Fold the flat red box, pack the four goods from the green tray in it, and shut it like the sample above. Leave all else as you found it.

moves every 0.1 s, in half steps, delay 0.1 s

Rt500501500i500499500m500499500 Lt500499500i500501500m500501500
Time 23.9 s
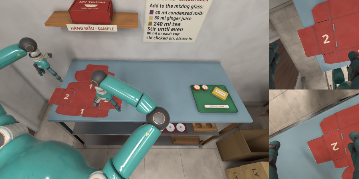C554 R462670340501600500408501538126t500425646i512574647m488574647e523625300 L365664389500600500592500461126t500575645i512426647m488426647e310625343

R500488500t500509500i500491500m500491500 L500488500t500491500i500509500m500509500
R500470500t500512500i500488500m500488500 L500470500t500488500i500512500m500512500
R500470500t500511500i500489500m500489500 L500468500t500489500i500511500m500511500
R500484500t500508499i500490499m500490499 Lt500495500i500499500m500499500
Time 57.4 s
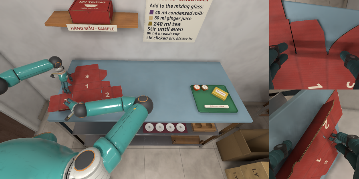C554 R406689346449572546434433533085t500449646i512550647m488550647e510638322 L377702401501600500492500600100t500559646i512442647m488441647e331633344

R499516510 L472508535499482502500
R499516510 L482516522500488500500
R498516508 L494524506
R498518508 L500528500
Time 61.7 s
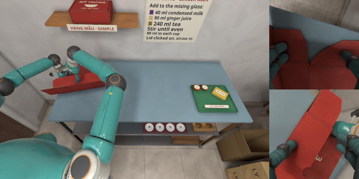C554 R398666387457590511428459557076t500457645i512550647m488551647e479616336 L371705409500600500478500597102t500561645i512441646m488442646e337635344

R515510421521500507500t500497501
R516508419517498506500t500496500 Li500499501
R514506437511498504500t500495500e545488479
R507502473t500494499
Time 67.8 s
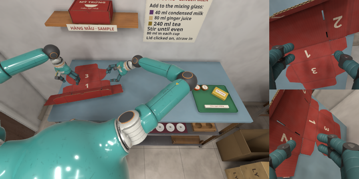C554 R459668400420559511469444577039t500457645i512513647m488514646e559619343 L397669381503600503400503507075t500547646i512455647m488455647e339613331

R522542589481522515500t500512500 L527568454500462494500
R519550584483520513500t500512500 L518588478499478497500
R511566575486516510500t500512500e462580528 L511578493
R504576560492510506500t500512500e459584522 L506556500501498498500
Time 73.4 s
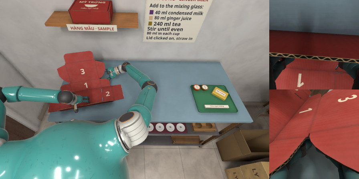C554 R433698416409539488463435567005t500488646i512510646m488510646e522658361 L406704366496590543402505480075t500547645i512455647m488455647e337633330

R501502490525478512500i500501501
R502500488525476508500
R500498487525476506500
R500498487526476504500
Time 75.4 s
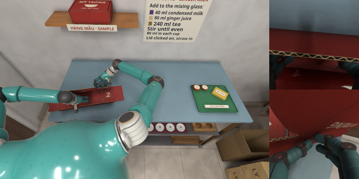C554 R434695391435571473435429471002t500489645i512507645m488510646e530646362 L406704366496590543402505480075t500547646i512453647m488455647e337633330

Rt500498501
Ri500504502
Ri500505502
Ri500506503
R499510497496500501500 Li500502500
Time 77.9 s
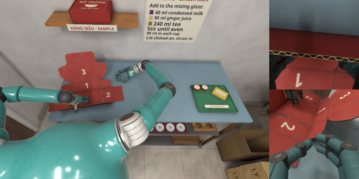C554 R470690407413544480463466586005t500489645i512511647m488510646e545649352 L406704366496590543402505480075t500547645i512454646m488455647e337633330

R512510430452522491500e551494451
R510510436456520492500e544496455 Lt500496501
R507508460472512495500e526500471 L497524501
Li500505500
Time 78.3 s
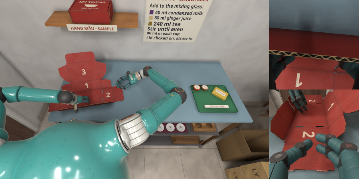C554 R473692392413544479476499597005t500489645i512511647m488510646e557647342 L406704366496590544402505480075t500547645i512454647m488455647e337633330

hold
R499502504500500500500 L496522501
hold
R499502502 Lt500496502i500505501
hold
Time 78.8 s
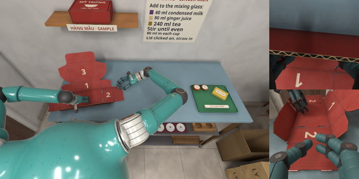C554 R473692391413544479477500597005t500489645i512511647m488510646e558647340 L406704366496590543402505480075t500547646i512454647m488455647e337633330

hold
R499504504 L497524501t500496501
hold
Li500505500
R499502502
L497522501t500496500
hold
Rt500495502i500505502m500505502
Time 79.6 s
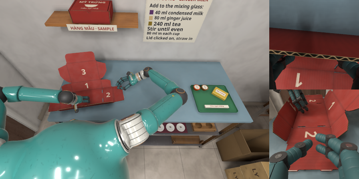C554 R473692392413544479477500597005t500489645i512511647m488510646e558647340 L406704366495590543402505480075t500547646i512454647m488455646e338633330

Rt500472505i500528505m500528505
Rt500442500i500551502m500552502
Rt500426487i500580484m500580485 Lt500495500
Rt500439480
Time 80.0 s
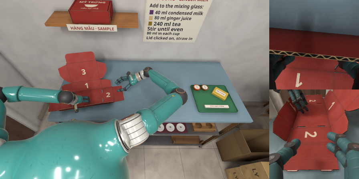C554 R473692392413544479477500597074t500452650i512543652m488543652e558647340 L406704366496590543402505480075t500547646i512454647m488455647e338633330

Rt500460479i500541482
Rt500480485i500520486m500520486
Ri500510492
Rt500494495 Lt500495501
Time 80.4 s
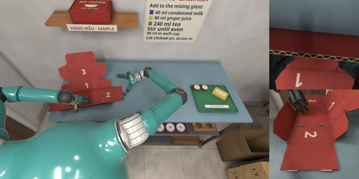C554 R473692392413544479477500597126t500401630i512598632m488598632e558647340 L406704366496590543402505480075t500547645i512454647m488455647e337633330

Rt500498497
R489510496
R471524486500504500500
R458534480500506500500
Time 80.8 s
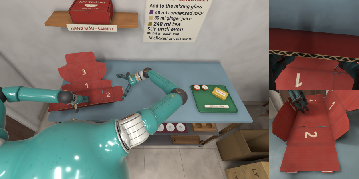C554 R471694391412544480477500597126t500399626i512602629m488601629e557647340 L406704366496590543402505480075t500547645i512454647m488455647e337633330

R454534481500506500500
R452532485
R447530487 Lt500494501
R452524491
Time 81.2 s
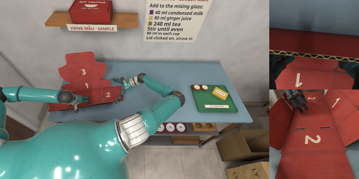C554 R461701386412544483481500598126t500399626i512602629m488601629e556652340 L406704366496590543402505480075t500547645i512454647m488455647e337633330

R466518493
R478510495 L497522501
R490504499
hold
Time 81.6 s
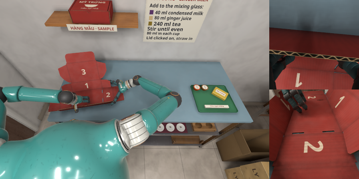C554 R454704384412544483481500598126t500399626i512602629m488601629e553656341 L406704366496590543402505480075t500547646i512454647m488455647e338633330

hold
Rt500499500m500490506
R499500502m500487509
R501498503m500487508
Rm500489507
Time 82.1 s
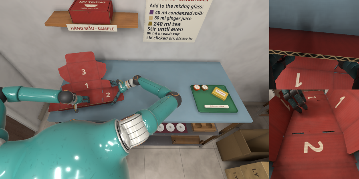C554 R455703385412544483481500598126t500398625i512602629m488592635e553656341 L406704366496590543402505480075t500547646i512454647m488455647e338633330

R501498504m500489507
Rm500488508
R501498503m500488507
Rm500488504e503490503
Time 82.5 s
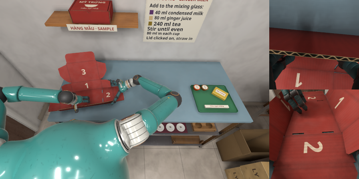C554 R455703385412544483481500598126t500398626i512602629m488580643e553656341 L406704366496590543402505480075t500547646i512454647m488455647e338633330

R499498502t500501500m500498500 Li500506500
R497494503t500508506i500494505m500493502
R495494503t500517511i500487510m500486505
R495494503t500522513i500482512m500477506
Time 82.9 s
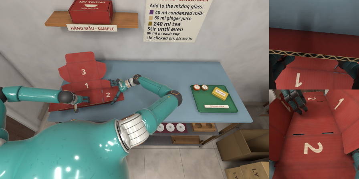C554 R455702385412544483481500598126t500401628i512600631m488573646e553654342 L406704366496590543402505480075t500547646i512455647m488455647e337633330

R494494500i500485509m500479505 Li500505500
R494494500t500516508i500483508m500479504 Lt500494500
Rt500516508i500482506m500481500
Rt500515507i500484505
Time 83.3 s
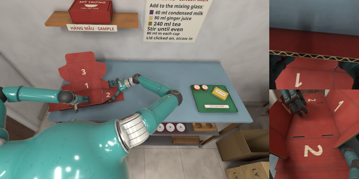C554 R454700385412544483481500598126t500421640i512580642m488552652e553653342 L406704366495590543402505480075t500547645i512455646m488455647e338633330

Rt500516507i500485505m500486497
Rt500519507i500483506m500487496
Rt500530506i500477506m500482494 Lt500494501
Rt500525501i500481502
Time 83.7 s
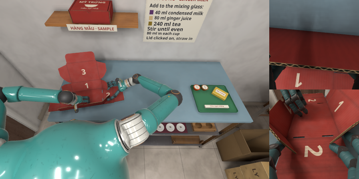C554 R454700385412544483481500598093t500438648i512562649m488535648e553653342 L406704366496590543402505480075t500547645i512454646m488455647e337633330

Rt500511498i500490499m500495498 Li500505501
Rt500498496i500498497m500502500
R497502501t500493497i500501497m500503501
R496502501t500498498i500498498m500499501
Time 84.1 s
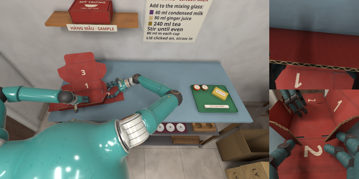C554 R454700385412544483481500598068t500453647i512550649m488527645e553653342 L406704366496590543402505480075t500547645i512455647m488455647e337633330

R494500500t500502499i500496499m500496501
R493500502t500504499i500495499m500495500
R491500501t500505500i500494500m500495500
Rt500505500i500494500m500501500
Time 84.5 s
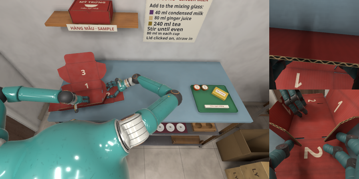C554 R453700385412544483481500598066t500453646i512549647m488524646e553653342 L406704366496590543402505480075t500547645i512455647m488455647e337633330

R494500500t500505500i500494500m500517501
R492502499t500503500m500519501
R491502501t500501500i500497500m500517501
R493502502t500499500m500509500
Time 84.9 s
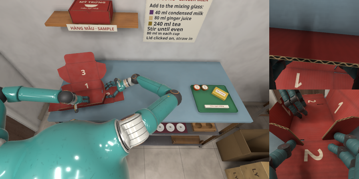C554 R452700384412544483481500598067t500457646i512545647m488537647e553654343 L406704366496590543402505480075t500547645i512455647m488455647e337633330

R493500502
Rt500498500i500501500
R496502501m500502500
hold
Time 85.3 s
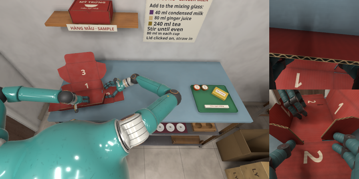C554 R451700384412544483481500598071t500456646i512544647m488543647e552654343 L406704366496590543402505480075t500547645i512455647m488455647e337633330

hold
R484502499500500494500t500499500
R468502496502500488500
R459502495501500490500
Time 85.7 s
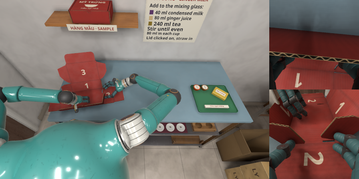C554 R449700384413547483481500598073t500455646i512545647m488544647e552653344 L406704366496590543402505480075t500547645i512455647m488455647e337633330

R461506496 Li500504500
R462508494501500498500
R462508494
R464508495
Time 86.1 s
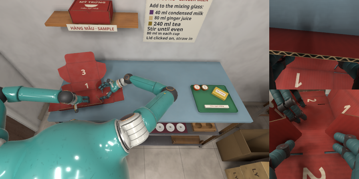C554 R440701382415550483481500598073t500454646i512545647m488544647e548653348 L406704366496590543402505480075t500547645i512455647m488455647e337633330

R465508497
R477506499
hold
hold
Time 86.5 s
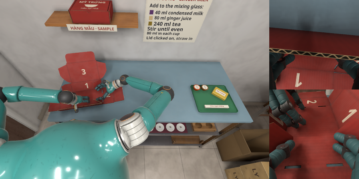C554 R435702381415550483481500598073t500454646i512545647m488544647e544655350 L406704366496590543402505480074t500546645i512454646m488455647e337633330

R540488507t500502500i500498500m500487499e525478487
R578474513t500511499i500492500m500480498
R593468518504498499500t500522497i500484499m500474496
R587470516511492497500t500526494i500480497m500477494
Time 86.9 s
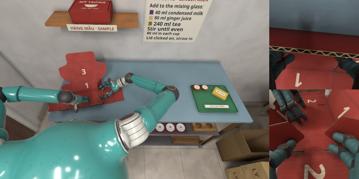C554 R446698383415550484481499598059t500460645i512541647m488531646e549651347 L406704366495590543402505480074t500546645i512454646m488455647e338633330

R574474518525480493500t500524493i500479496
R560482515539470491500t500493502i500501501m500513503 Lt500495501
R542490512536474493500
hold
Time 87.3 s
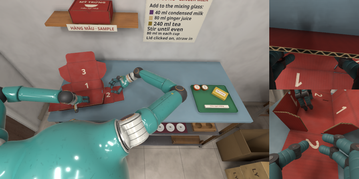C554 R461693386420557482465479591028t500477642i512525645m488520644e557644342 L406704366495590543402505480074t500546646i512455646m488455646e338633330

R501502503503496499500 Li500504501
hold
hold
R507500504507496498500
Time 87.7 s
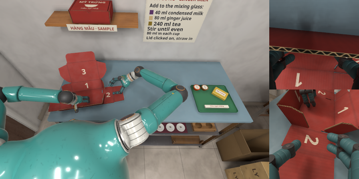C554 R463693386421559482462476589049t500466645i512532647m488532647e557643342 L406704366496590543402505480074t500547646i512455647m488455647e338633330

R513498506513490498500
R515496505516488497500
R517496506518486495500
R523496507527478494500
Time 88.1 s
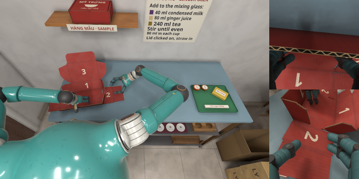C554 R466692386424562483455468583049t500466645i512532647m488532647e558642342 L406704366496590543402505480074t500547646i512455647m488455646e338633330

R529496507538470493500
R529496507542464493500 Lt500495500
R527496507542462493500
R523498507542460495500 Li500503500
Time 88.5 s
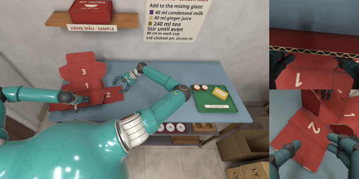C554 R472691388431570484436450558049t500466645i512532647m488532647e559639341 L406704366496590543402505480074t500547646i512455647m488455647e337633330

R521502507540460494500
R517504506538458493500
R513504504538458493500e499490502 Lt500496501
R513510504538458493500e502492501
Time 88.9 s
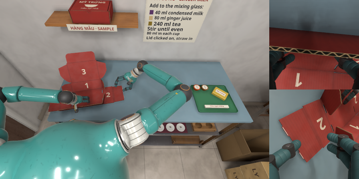C554 R476691389438577486422441518049t500466645i512532647m488532647e560638340 L406704366496590543402505480074t500546645i512455646m488455647e337633330

R513516504535460495500e503500497
R508530502522472497500e498510499
R503534505511488499500
R501526503
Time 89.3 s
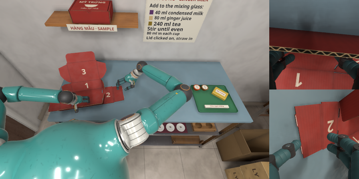C554 R479696389444582489420442485049t500466645i512532647m488532647e560638340 L406704366496590543402505480074t500547645i512455646m488455647e338633330

R500510500 L498524499
hold
hold
hold
R497510501 Li500502501
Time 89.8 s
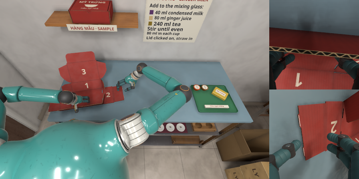C554 R479698389443582489420442485049t500466645i512532647m488532647e560639340 L406704366496590544402505480074t500547645i512455646m488455646e338633330

R494518500
R494522500
R495520503
R497514501
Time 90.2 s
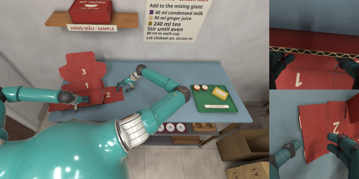C554 R478701389443582489420442485048t500467645i512532647m488532647e560641340 L406704366496590544402505480074t500547645i512455647m488455646e338633330

R497508501
Rt500497501 Lt500496501
Rt500496501
R496506501
R488504498t500495502 L497524501
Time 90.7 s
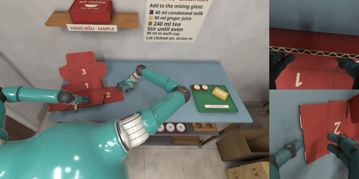C554 R478702389444582490419443485046t500469645i512532647m488532647e559641340 L406704366496590544402505480074t500547646i512455647m488455647e338633330

R478502495t500494502
R474502496 L497522501
R474502496t500495501 Li500501500
R482504498
